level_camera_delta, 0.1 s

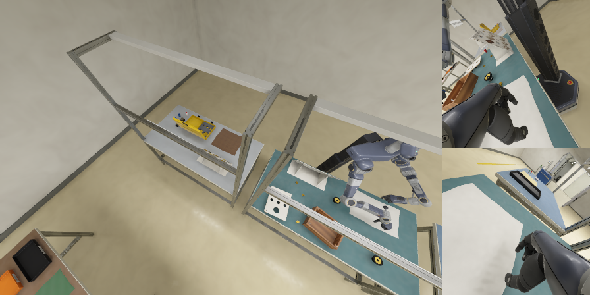R 1465 1620 102, 0 100 0, 84 0 -54, 32, tips 15 14 124, 15 79 125, 6 44 74, -10 40 66, -21 39 60. L 1603 1567 313, 0 100 0, 90 0 -44, 32, tips 15 -14 124, 15 -79 126, 6 -43 74, -10 -40 66, -22 -39 60. Base. Camera 2501, -2 86 52, 100 3 0

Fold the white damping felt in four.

R500500500500500500499t500500500i500500500m500500500r500501500l500500500 L491522503500512500499t500500500i501500500m500500500r500500500l500500500 B500500500
